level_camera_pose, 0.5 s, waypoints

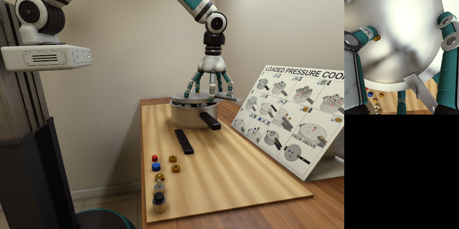R 140 157 765, -6 99 8, 52 10 -85, 127, tips 0 -73 147, 90 -29 145, 42 58 146, -41 57 146, -89 -29 145. Base. Camera 328, -1 30 96, 100 4 0
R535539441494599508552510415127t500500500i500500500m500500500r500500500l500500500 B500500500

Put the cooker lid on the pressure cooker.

R537542467489599509580514442112t500520500m488483500r512484500
